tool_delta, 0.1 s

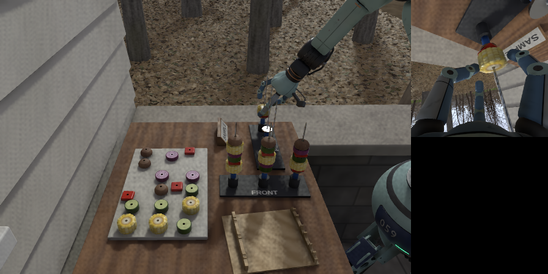R 215 550 1001, -44 85 30, -90 -41 -18, 55, tips 0 -8 147, 53 31 147, -33 19 147. Base. Camera 656, -1 57 82, 100 1 0

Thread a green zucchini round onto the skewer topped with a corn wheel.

R502496497500500500501t500500500i500500500m500500500 B500500500
